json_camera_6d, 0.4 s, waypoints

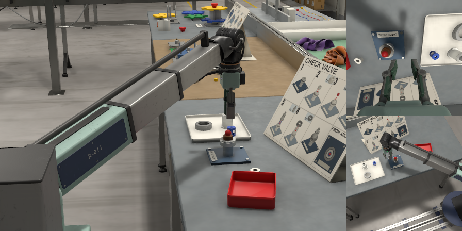R 175 -11 1802, 2 95 31, -6 -31 95, 36. Base. Camera 673, -2 -95 -31
{"arm": {"position": [0.175, -0.011, 1.802], "rotation": [-0.998, 0.041, -0.052, -0.062, -0.312, 0.948], "gripper": 0.036}, "base": [0.000, 0.000, 0.000]}

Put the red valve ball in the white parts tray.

{"arm": {"position": [0.168, 0.039, 1.757], "rotation": [-0.998, 0.043, -0.052, -0.062, -0.301, 0.951], "gripper": 0.036}, "base": [0.000, 0.000, 0.000]}
